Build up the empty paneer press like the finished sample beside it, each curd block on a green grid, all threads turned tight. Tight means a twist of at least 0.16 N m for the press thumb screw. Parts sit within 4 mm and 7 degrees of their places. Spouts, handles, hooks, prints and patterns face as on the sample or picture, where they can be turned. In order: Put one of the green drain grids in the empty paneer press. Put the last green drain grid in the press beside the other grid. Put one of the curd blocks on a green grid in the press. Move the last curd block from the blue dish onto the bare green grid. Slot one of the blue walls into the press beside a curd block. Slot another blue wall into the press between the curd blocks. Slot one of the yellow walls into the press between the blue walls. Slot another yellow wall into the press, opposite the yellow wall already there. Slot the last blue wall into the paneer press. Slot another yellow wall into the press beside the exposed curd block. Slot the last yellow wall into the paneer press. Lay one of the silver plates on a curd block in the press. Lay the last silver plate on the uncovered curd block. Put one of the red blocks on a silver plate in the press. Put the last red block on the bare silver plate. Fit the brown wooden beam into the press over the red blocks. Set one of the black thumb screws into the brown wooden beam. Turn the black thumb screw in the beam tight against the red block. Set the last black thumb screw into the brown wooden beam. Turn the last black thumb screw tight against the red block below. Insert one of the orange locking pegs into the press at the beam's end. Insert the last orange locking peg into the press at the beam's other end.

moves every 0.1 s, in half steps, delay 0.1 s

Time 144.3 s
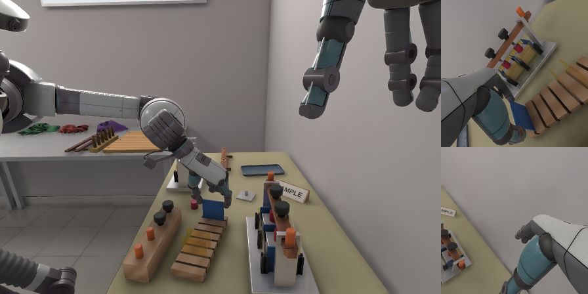C519 R539508314501600500593499536119t521486652i530630654m506630655e415477253 L493591404507597525404500528039t521483653i522402655m509446585e426542507

L500422500e509458500
L498406503m500500496e508448502
L496394511500498500500e504440509
L492396530e495442522
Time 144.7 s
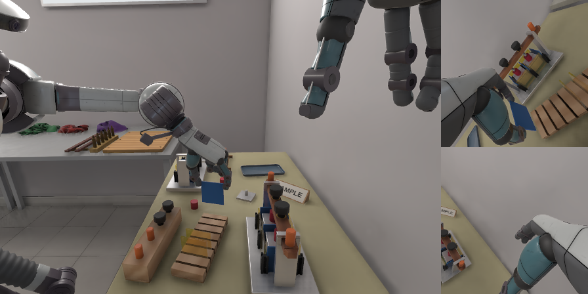C519 R539508314501600500593499536119t521486652i530630654m506630655e415477253 L493576404507597524404500528039t521483653i521402655m509446581e427535507

L487406552499496502500m500498498e482450540
L482426577499494502500
L477450595500494500500
L473472606500494500500
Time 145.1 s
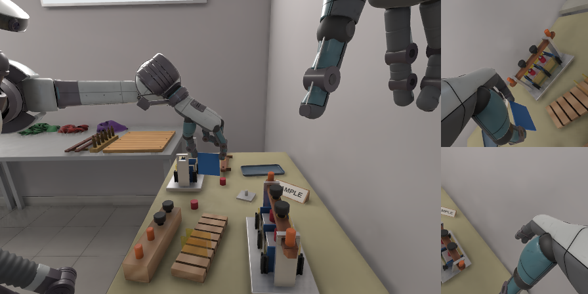C519 R539508314501600500593499536119t521486652i530630654m506630655e415477253 L489558418507597524403501524040t521483653i521402655m509444578e421525519

L473486611500492500500e435494583
L473494611501492503500e431494583
L473496611501492503500e427496578
L471498610501492503500e422504578
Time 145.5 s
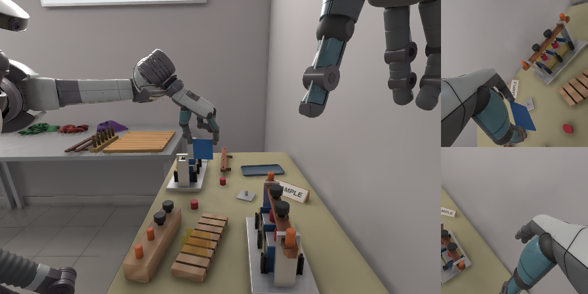C519 R539508314501600500593499536119t521486652i530630654m506630655e415477253 L483556440505597524402500520040t521483653i521402655m509444578e407524535

L473494611500492500500e417502575
L473498611500492500500e414504571
L473494611500494500500e410500567
L471496610501494503500e411500561
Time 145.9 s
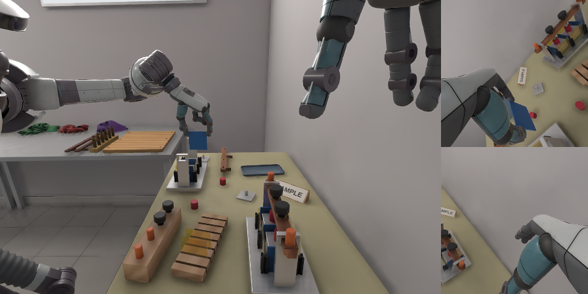C519 R539508314501600500593499536119t521486652i530630654m506630655e415477253 L478555460505597524401501515040t521483653i521402655m509444578e394525546

L471494610502492501500e409498557
L471498610502492501500e407500551
L473498611500492500500e402500549
L474510609499492502500e406504542
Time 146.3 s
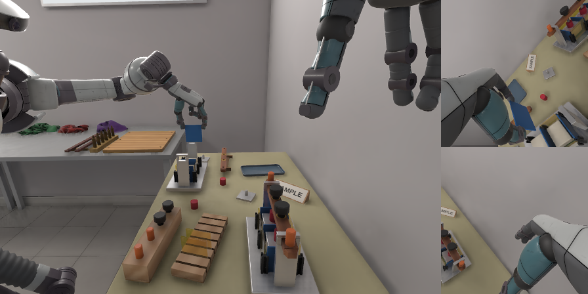C519 R539508314501600500593499536119t521486652i530630654m506630655e415477253 L471554485503597524400501510040t521483653i521402655m509444578e371525560

L473528606499492502500e403512538
L477552590500494500500e413520529
L483574571
L488590546502498501500
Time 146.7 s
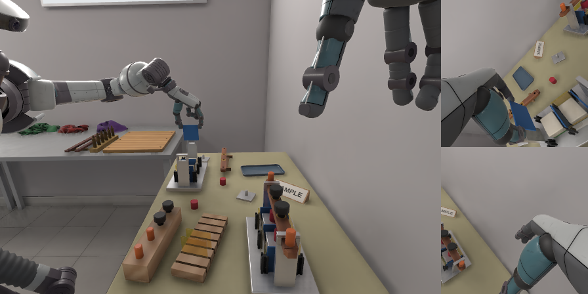C519 R539507314501600500593499537119t521486652i530630654m506630655e415477253 L466563503502597524400500506040t521483653i521402655m509444578e353529566

L494590524502498501500
L498574508
L499554502
L500530500
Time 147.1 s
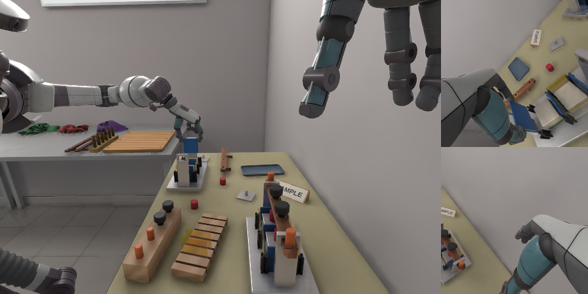C519 R539508314501600500593499536119t521486652i530630654m506630655e415477253 L466578506501597525400500505040t521483653i521402655m509444578e349535566

Le497498501
hold
hold
hold
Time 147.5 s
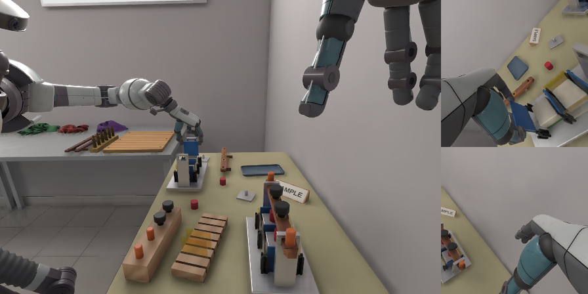C519 R539507314501600500593499536119t521486652i530630654m506630655e415477253 L466580506501597525400500505040t521483653i521402655m509444578e349535566

L500502500
L500504500
L500508500
L500510500t500480497
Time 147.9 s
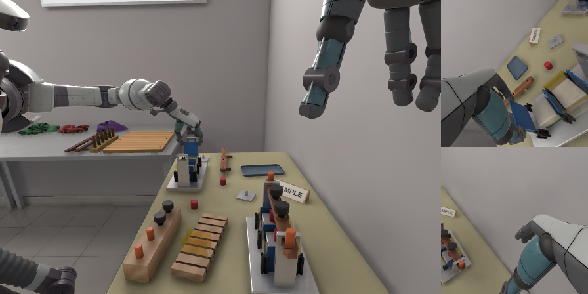C519 R539508314501600500593499536119t521486652i530630654m506630655e415477253 L466581506501597525400500505040t521483653i521402655m509444578e349535566

L500512500
L500512500
L500512500
L500510500
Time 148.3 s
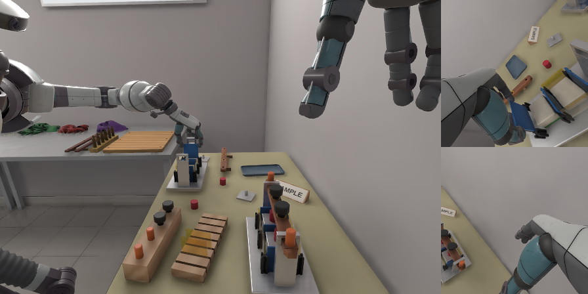C519 R539508314501600500593499536119t521486652i530630654m506630655e415477253 L465583506501597525400500505040t520483653i521402655m509444578e349536566

L500512500
L500512500
L500512500
L500512500
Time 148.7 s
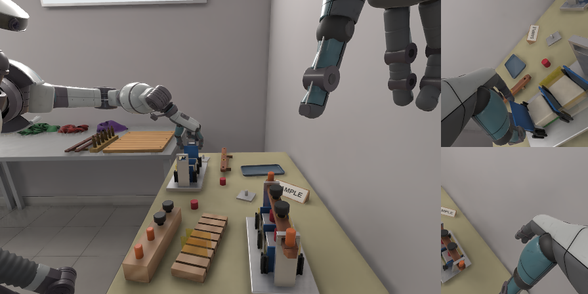C519 R539508314501600500593499536119t521486652i530630654m506630655e415477253 L466586506501597525400500505040t520483653i521402655m509444578e348537566

L500512500
L500512500
L500512500
L500512500
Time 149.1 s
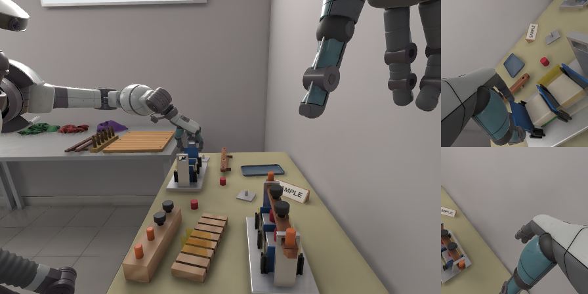C519 R539508314501600500593499536119t521486652i530630654m506630655e415477253 L465588506501597525400500505040t520483653i521402655m509444578e348538566

L500512500
L500512500
L500514500
L500512500
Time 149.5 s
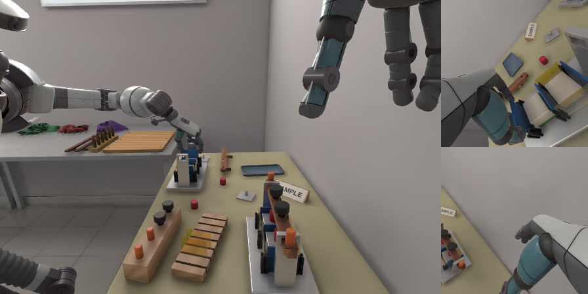C519 R539508314501600500593499536119t521486652i530630654m506630655e415477253 L466591506501597525400500505040t520483653i521402655m509444578e348539566

L500512500
L500512500
L500512500t501485498i502515498
L500508500t501495500i501505500
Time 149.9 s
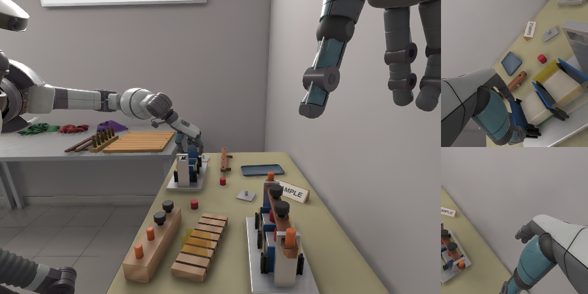C519 R539508314501600500593499536119t521486652i530630654m506630655e415477253 L466593506501597525400500505040t520483653i521402655m509444578e348540566

L500506500t500501500i500499500
hold
Li500499500
Lt500501500
Lt500503500i500497500
Lt500506500i500493500m500501504
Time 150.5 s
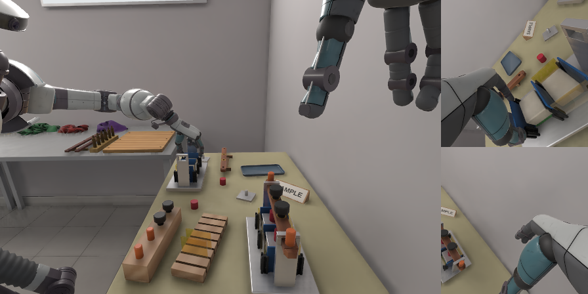C519 R539508314501600500593499536119t521486652i530630654m506630655e415477253 L466594506501597525400500505045t520486653i521399655m509444578e348541566

L500500500t501505500m500502509
Lt501503500i500497500m500502509
Lt501500500m500500509
hold
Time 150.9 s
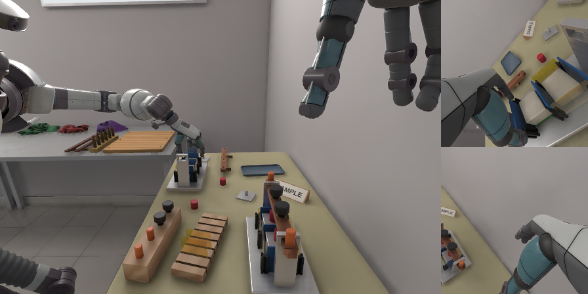C519 R539508314501600500593499536119t521486652i530630654m506630655e415477253 L466594506501597525400500505051t521491653i521393655m509446587e348541566

L500496500m500500504
L500488500m500500502
L500476500e503484502
L500464500
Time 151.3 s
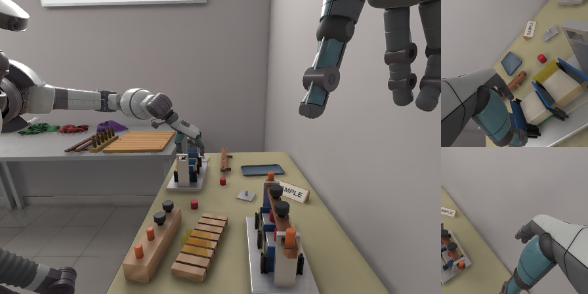C519 R539508314501600500593499536119t521486652i530630654m506630655e415477253 L465592506501597525400500505050t521490653i521393655m509446593e348540566

L500462500
L500470500
L500480500
hold
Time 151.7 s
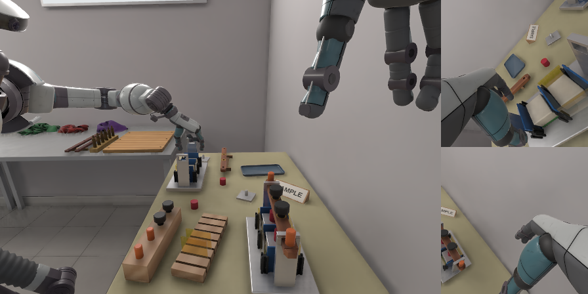C519 R539508314501600500593499536119t521486652i530630654m506630655e415477253 L465585506501597525400500505050t521490653i521393655m509446593e348537566

hold
hold
Li501499500m500500501
Lt500505501i503494501m499499512
Lt500513501i506488501m498486538
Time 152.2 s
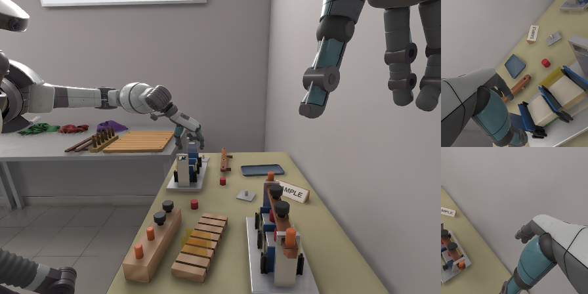C519 R539508314501600500593499536119t521486652i530630654m506630655e415477253 L465585506501597525400500505051t521491653i522393655m509446594e348537566

Lt501517500i509481500m499451556
Lt500517498i508484498m501435545
Li506490498m502446520
Lm502468503
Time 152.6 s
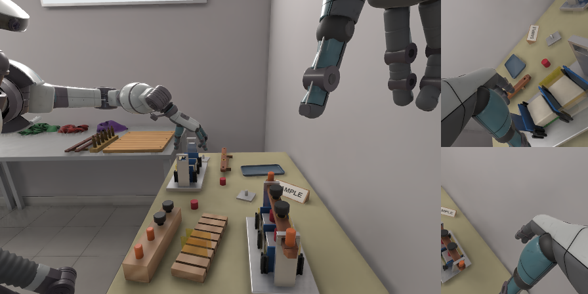C519 R539508314501600500593499536119t521486652i530630654m506630655e415477253 L465585506501597525400500505108t521511653i531372654m508392654e348537566

Lm501485500
hold
L500494500t500498501i500506501m500507500
L500480500t500495501i500510501m500512500
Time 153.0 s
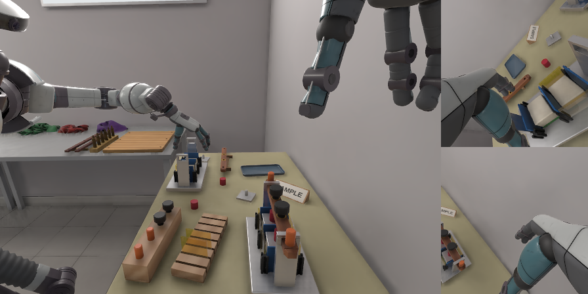C519 R539508314501600500593499536119t521486652i530630654m506630655e415477253 L465585506501597525400500505119t521513652i533371654m509370655e348537566

L500460496500502500500t500491501i500512501m500512500
L502440488498506499500t500489501i500510500m500509500
L504430468498512499500t501489500i500510500m500509500e519470499
L506430439497522501500i500510500m500510500
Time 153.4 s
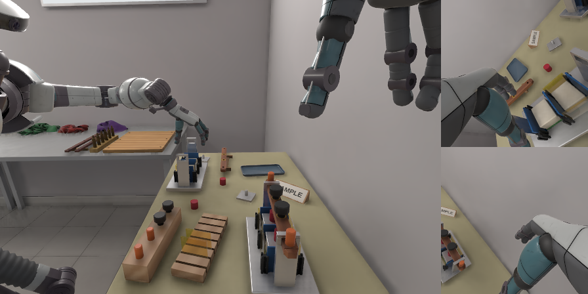C519 R539508314501600500593499536119t521486652i530630654m506630655e415477253 L466574504503597524400501509092t521500655i533387655m509387654e350533566

L508446415496530503500t500496499i501511500m500511500
L511470403495536502500t500495500i501511500m500511500
L512492399495538502500t500492500i500511500m500511500e553502484
L512500399495540502500t500490500i500511500m500511500e554504482
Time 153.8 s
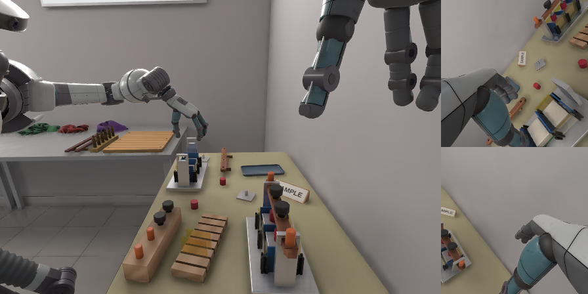C519 R539508314501600500593499536119t521486652i530630654m506630655e415477253 L468567485507598520405500532072t522493653i534401655m509401655e360532564

L511502398494538503500t500489500i500511500m500511500e558506477
L511502398494538503500t500489500i500511500m500511500e560510474
L511502398494538503500t500489500i500510500m500511500e561510472
L512502399494538503500t500489500i500510500m500511500e567508466
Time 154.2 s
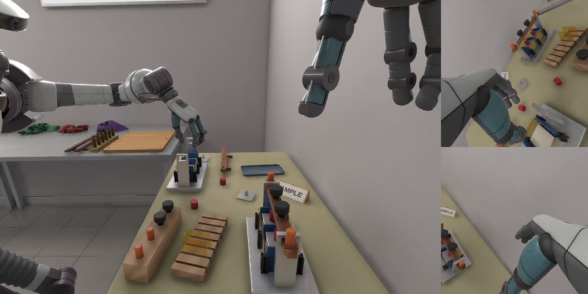C519 R539508314501600500593499536119t521486652i530630654m506630655e415477254 L471567464510598515417500556044t522480653i534415655m509415655e373533559

L512502399495538504500t500489500i500506500m500505500
L513502398496538503500t500489500i500506500m500505500
L513502398496540503500t500489500i500504500m500504500
L512502399495540504500i500501500m500501500e571510450
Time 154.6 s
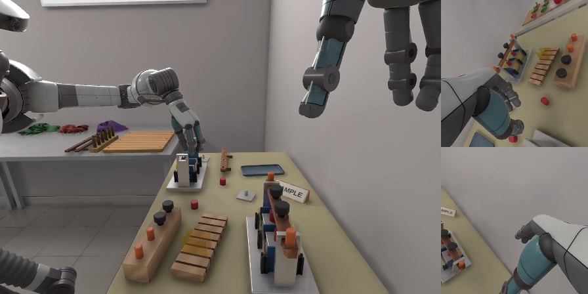C519 R539508314501600500593499536119t521486652i530630654m506630655e415477254 L473568444510599510435499576023t522466654i534423655m509423655e388535550

L512502399495538504500t500496499i499504499m500504499e570508448
L511502398495538504500t500499500i500501500m500501500e572508440
L512502397495538504500t500497500e574510433
L513500398497538505500t500494499i500502499m500501499e574510429
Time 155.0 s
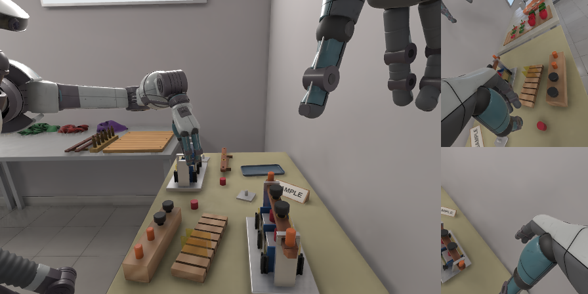C519 R539508314501600500593499536119t521486652i530630654m506630655e415477254 L476568423509599505458500591017t522462653i534425655m509425655e403536538

L513502398497538505500t500499500i500500499m501500500e573510422
L513502398497538505500t499499500i500499500m500499500e572510416
L513502398497538505500m500499501e570506411
L512502397500538504500
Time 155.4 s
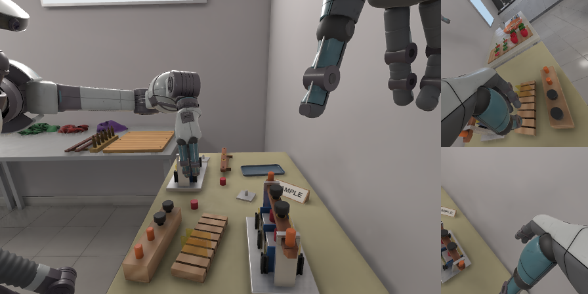C519 R539508314501600500593499536119t521486652i530630654m506630655e415477254 L478568405506600501480500598014t521459653i534425654m509425654e414537526

L512502397500538504500
L512502397500538504500
L512512399500538504500
L513528402500536504500e545512390
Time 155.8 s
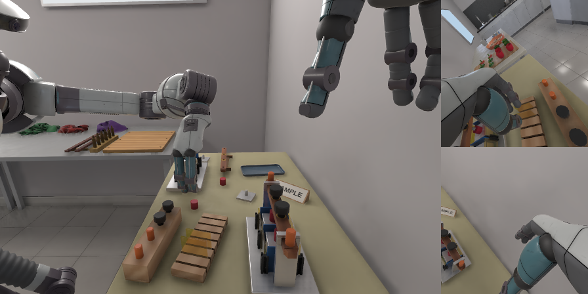C519 R539508314501600500593499536119t521486652i530630654m506630655e415477254 L481569381502600500511500599014t521459653i534424655m509424655e430540500

L510550416500530504500e533520404
L507566442501520503500e517528432
L503568470500512500500e505534462
L501550489
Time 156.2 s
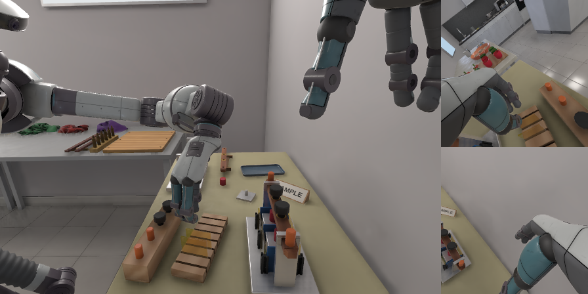C519 R539508313501600500593499536119t521486652i530630654m506630655e415477254 L483580369500600500526500597014t521459653i534424655m509424655e435543487

L499532497
L500514500500500500500
hold
hold
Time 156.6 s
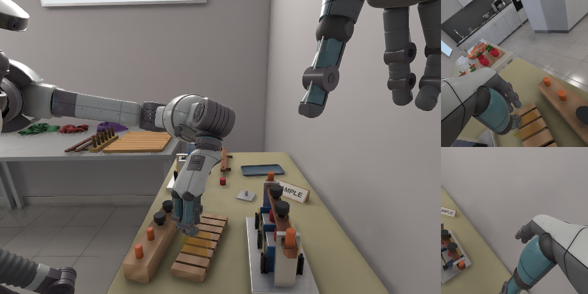C519 R539508314501600500593499537119t521486652i530630654m506630655e415477253 L483585368500600500528500596014t521459653i534424655m509424655e434547485

hold
L500512500
L499524497
L499538497
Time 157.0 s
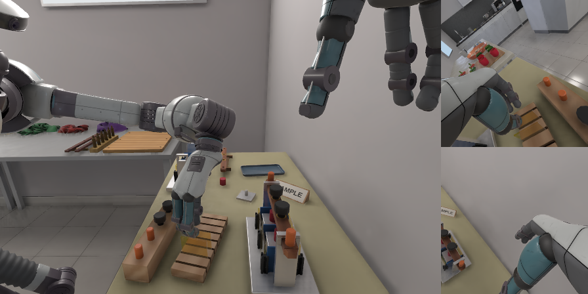C519 R539508314501600500593499536119t521486652i530630654m506630655e415477253 L483588368500600500528500596014t521459653i534424655m509424655e434548484

L499542497
L501540498
L500530500t500498500i500501500m500503500
L500518500t500495500i500505500m500506500
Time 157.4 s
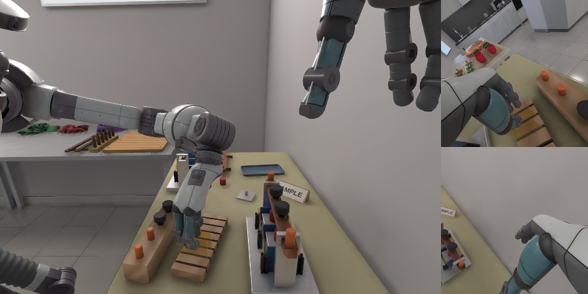C519 R539508314501600500593499536119t521486652i530630654m506630655e415477253 L483595367500600500528500596013t521459653i534425655m509425655e433553484

Le500498504
L501504503t500495500i500505500m500506499
Lt500496500i500505500m500506500
Lt500496500i500505500m500505500
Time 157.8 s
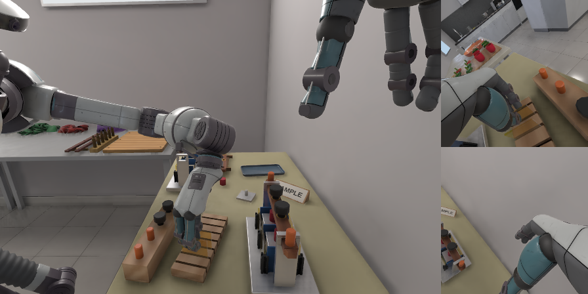C519 R539508314501600500593499536119t521486652i530630654m506630655e415477253 L483596368500600500528500596002t521454653i534431655m509432655e433553484

Lt500499500m500501500
L500502500t501492498i499502499m499503498
Lt502485494i498504497m499506496
Lt502481493i498507497m499508496
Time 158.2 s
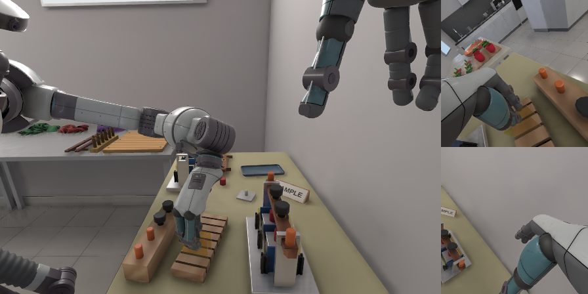C519 R539508314501600500593499536119t521486652i530630654m506630655e415477253 L483596368500600500528500596000t521453654i534432655m509433655e433553484

L500494500m499508496
L500480500i499508497m499509496
L500464500
L500452500
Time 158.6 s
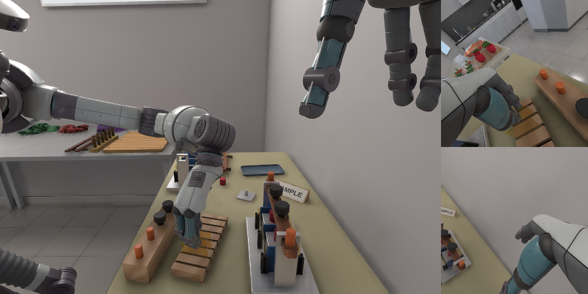C519 R539508314501600500593499536119t521486652i530630654m506630655e415477253 L483593368500600500528500596000t521452653i534433654m509433655e433551484

L499438506500498500500
L498420515500494500500e505454519
L499408534500486500500e500444541
L497408555500478500500
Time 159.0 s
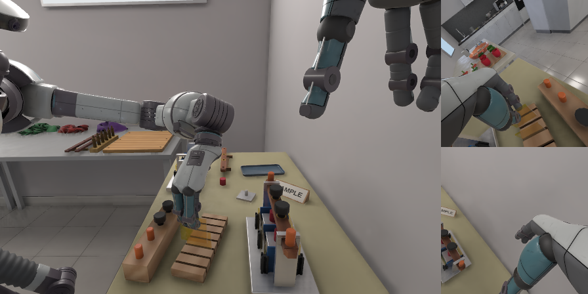C519 R539508313501600500593499536119t521486652i530630654m506630655e415477253 L483578371500600500523500597000t521452653i534433654m509433655e434543488

L496424578500470500500
L496444594497464501500
L495466600499460502500e453480604
L495480603499460502500e446484605
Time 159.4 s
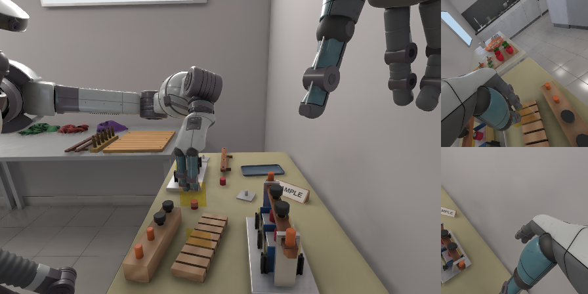C519 R539508314501600500593499537119t521486652i530630654m506630655e415477253 L482566388500600499500501600000t521452653i534433654m509433655e427537507

L495484600500460500500
L495490600498460499500
L495488600499460502500
L494490602499460502500e433488584
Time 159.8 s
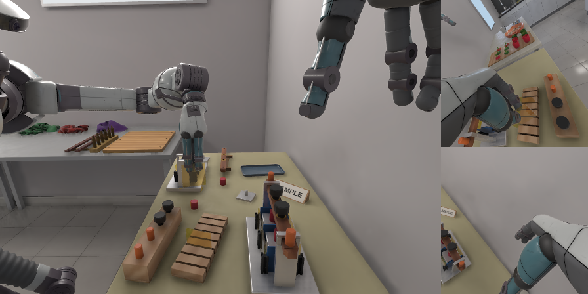C519 R539508314501600500593499536119t521486652i530630654m506630655e415477253 L480563406501600499475501597000t521452653i534433654m509433655e418536521

L494488602500460500500e430482580
L494488602500460500500e428484577
L495488600500460500500e426488571
L495488600500460500500e427486565
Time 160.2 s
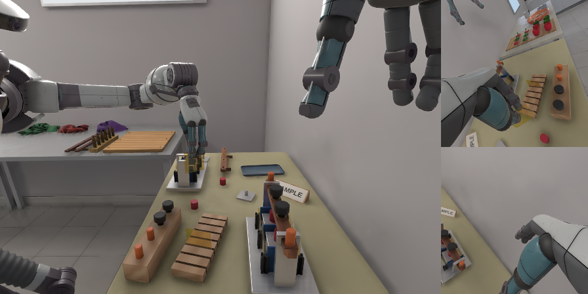C519 R539508314501600500593499536119t521486652i530630654m506630655e415477253 L479561429501600498446502584000t521452653i534433654m509433655e400533541

L495488600500460500500e428486559
L495490600500460500500e429486554
L495488600500460500500e425486552
L495488600501460498500
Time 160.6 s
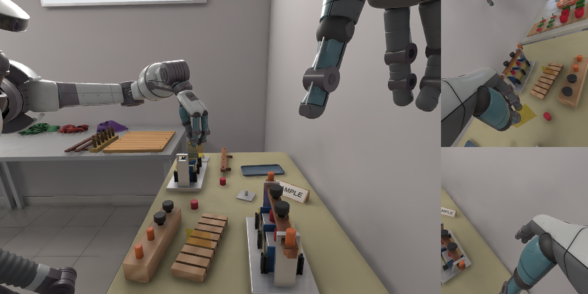C519 R539508314501600500593499536119t521486652i530630654m506630655e415477253 L478559446502600498427503568000t521452653i534433654m509433655e389531550

L495488600501460498500
L495490600500460500500
L495490600500460500500
L495492600500460500500e435484530
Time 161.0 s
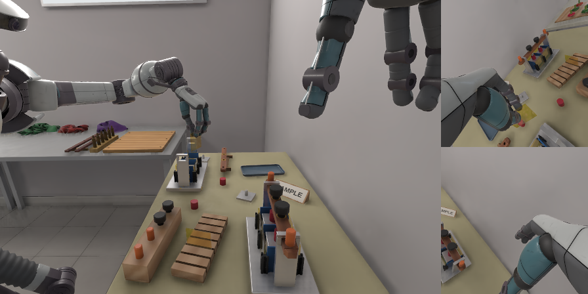C519 R539508314501600500593499536119t521486652i530630654m506630655e415477253 L476556469503600498409504542000t521452653i534433654m509433655e371529560

L494498602503460499500
L494512602503460499500
L493540590500464500500
L496570578500468500500
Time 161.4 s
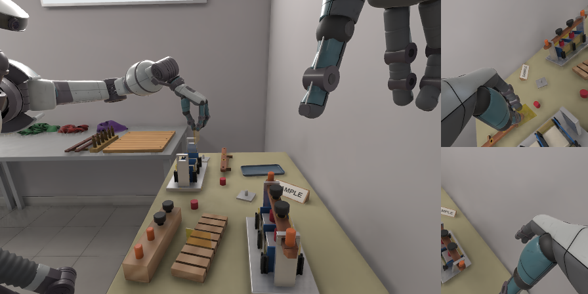C519 R539508314501600500593499536119t521486652i530630654m506630655e415477253 L475557487504600499402504519000t521452653i534433654m509433655e362527564

L498588554501478498500e460528510
L500592530503488499500e477528503
L499578511e486526501
L499556502
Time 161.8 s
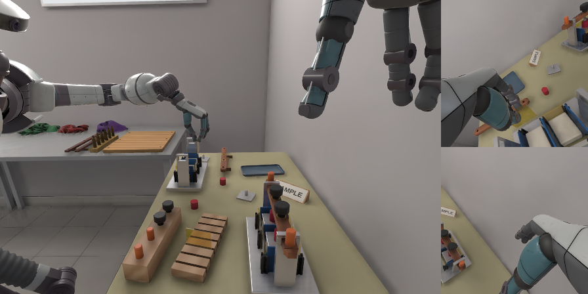C519 R539507314501600500593499536119t521486652i530630654m506630655e415477253 L475576497504600500400504505000t521452653i534433654m509433655e353534566

L498534499
hold
hold
hold
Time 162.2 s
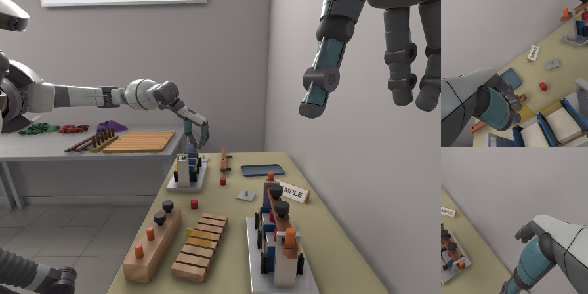C519 R539508314501600500593499536119t521486652i530630654m506630655e415477253 L474580497504600500400504505000t521452653i534433654m509433655e352536565

hold
L500504500500502500500
L500508500500504500500
L500512500500504500500
L500512500
L500512500t501483494m499510495
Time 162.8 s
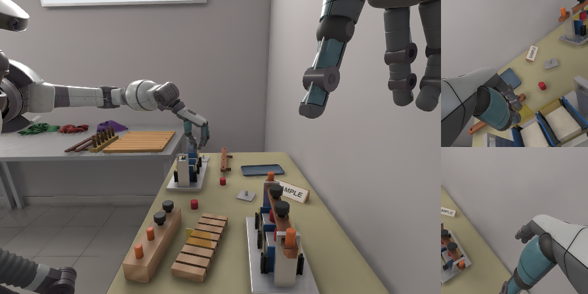C519 R539508314501600500593499536119t521486652i530630654m506630655e415477253 L474582497504600500400504508000t521452653i534433654m509433655e352537565

L500512500
L500512500
L500512500
L500512500
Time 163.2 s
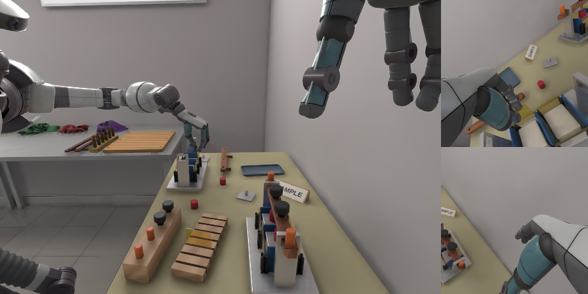C519 R539508314501600500593499536119t521486652i530630654m506630655e415477253 L474584497504600500400504508000t521452653i534433654m508433655e352537565

L500512500
L500512500
L500512500
L500512500
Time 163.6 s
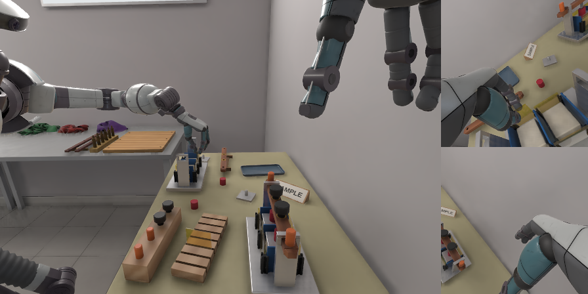C519 R539508314501600500593499536119t521486652i530630654m506630655e415477253 L474586497504600500400504508000t521452653i534433654m508433655e352539565

L500512500
L500512500
L500512500
L500512500
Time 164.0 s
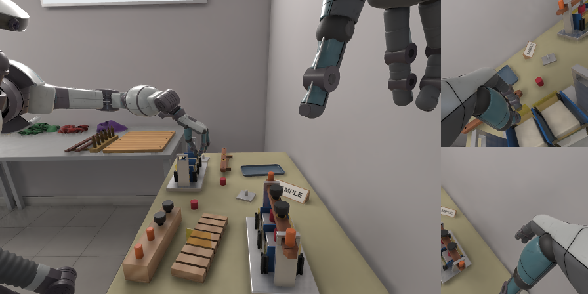C519 R539508314501600500593499536119t521486652i530630654m506630655e415477253 L474589497504600500400504508000t521452653i534433654m508433655e351540565

L500512500
L500512500
L500512500
L500512500
